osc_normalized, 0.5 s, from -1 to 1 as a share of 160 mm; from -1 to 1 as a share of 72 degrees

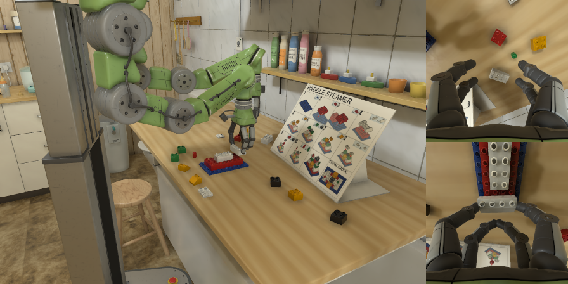R 444 65 923, -1 -1 -100, -33 94 -1, 56, tips 18 -35 146, 18 37 146, -18 3 147, -18 -6 146. L 528 271 974, -1 -1 -100, 32 95 -1, 74, tips 19 45 147, 18 -45 147, -18 -45 147, -18 45 147. Base. Camera 221 -983 1360, 10 93 -36, 99 -11 -2

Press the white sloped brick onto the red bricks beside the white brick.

[-0.016, 0.010, -0.052, 0.000, 0.001, -0.003, 0.33, 0.000, 0.000, 0.000, 0.000, 0.000, 0.000, 0.000, 0.000, 0.000, 0.000, 0.000, 0.000, 0.090, 0.133, -0.104, -0.002, -0.003, -0.052, -0.16, 0.000, 0.000, 0.000, 0.000, 0.000, 0.000, 0.000, 0.000, 0.000, 0.000, 0.000, 0.000, 0.000, 0.000, 0.000]
